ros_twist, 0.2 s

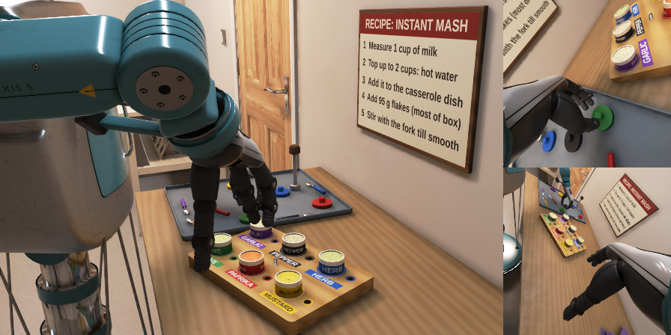R 375 -451 303, 0 0 -100, 50 87 0, 96, tips 15 -12 123, 21 106 124, 4 106 125. L 393 253 60, 0 0 -100, -97 25 1, 27, tips 15 -26 124, 24 -68 126, 7 -68 125. Base. Camera 394 -923 530, 1 95 -31, 100 -2 -5

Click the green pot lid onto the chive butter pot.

right_twist: {linear: {x: 0.000, y: 0.000, z: 0.000}, angular: {x: 0.00, y: 0.00, z: 0.00}}
right_gripper: {position: 0.096}
right_thumb: {thumb_x: 0.000, thumb_y: 0.000, thumb_z: 0.000}
right_index: {index_x: 0.000, index_y: 0.000, index_z: 0.000}
right_middle: {middle_x: 0.000, middle_y: 0.000, middle_z: 0.000}
left_twist: {linear: {x: -0.002, y: 0.004, z: -0.073}, angular: {x: -0.02, y: -0.01, z: 0.02}}
left_gripper: {position: 0.028}
left_thumb: {thumb_x: 0.000, thumb_y: 0.000, thumb_z: 0.000}
left_index: {index_x: 0.000, index_y: 0.000, index_z: 0.000}
left_middle: {middle_x: 0.000, middle_y: 0.000, middle_z: 0.000}
cmd_vel: {linear: {x: 0.000, y: 0.000}, angular: {z: 0.00}}
